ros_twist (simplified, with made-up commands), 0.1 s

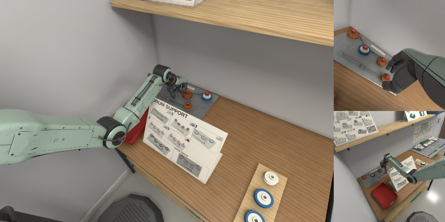R 776 86 174, -2 0 -100, 100 5 -1, 40, tips 20 26 149, 31 86 150, 8 86 150, -13 48 80. Base. Camera 244 -395 855, 43 49 -76, 66 -75 -10

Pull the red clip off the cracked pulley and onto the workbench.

twist: {linear: {x: 0.105, y: -0.118, z: -0.109}, angular: {x: 0.00, y: 0.00, z: 0.00}}
gripper: {position: 0.040}
thumb: {thumb_x: 0.000, thumb_y: 0.000, thumb_z: 0.000}
index: {index_x: 0.000, index_y: 0.000, index_z: 0.000}
middle: {middle_x: 0.000, middle_y: 0.000, middle_z: 0.000}
ring: {ring_x: 0.000, ring_y: 0.000, ring_z: 0.000}
cmd_vel: {linear: {x: 0.000, y: 0.000}, angular: {z: 0.00}}
